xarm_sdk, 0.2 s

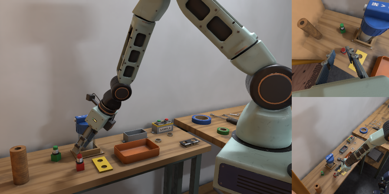R 606 104 112, 54 15 -83, 25 -97 0, 43. Camera -29 647 505, 53 -81 -24, -83 -56 3
arm.set_servo_cartesian([606.4, 104.2, 112.1, -179.7, -34.3, 14.5])
arm.set_gripper_position(268)

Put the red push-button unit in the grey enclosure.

arm.set_servo_cartesian([614.6, 99.5, 106.1, -179.5, -33.9, 14.3])
